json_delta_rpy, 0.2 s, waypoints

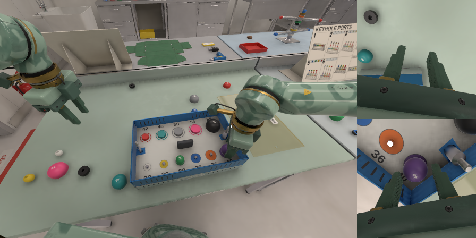R 414 -125 77, 0 -1 -100, 98 -18 0, 48. L 411 353 162, 1 0 -100, 100 8 1, 36. Base. Camera 193 11 456, 64 9 -76, 14 -99 0

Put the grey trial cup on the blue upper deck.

{"right": {"position": {"x": 17.3, "y": -7.7, "z": 46.3}, "rotation": {"roll": 0.0, "pitch": 0.0, "yaw": 0.2}}, "left": {"position": {"x": -0.4, "y": -0.1, "z": 0.3}}}
